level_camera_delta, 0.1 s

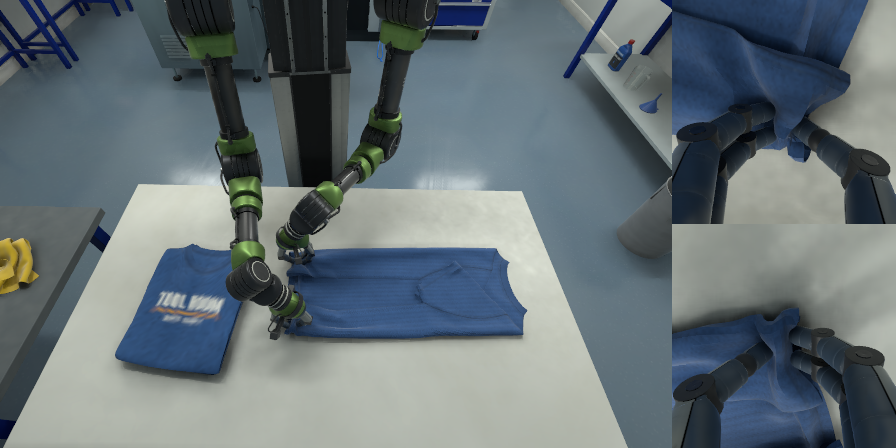R -116 857 290, 1 100 -1, -98 1 20, 13, tips 0 -18 146, 12 13 147, -12 12 147. L -114 857 482, 4 100 0, -98 4 -20, 12, tips 0 15 146, 12 -16 147, -12 -13 147. Base. Camera 1677, 0 81 58, 100 0 0

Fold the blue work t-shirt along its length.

R499504501500500500487t500499500i500493499m500493499 L501503500500500500488t500494500i500505500m500507499 B500500500
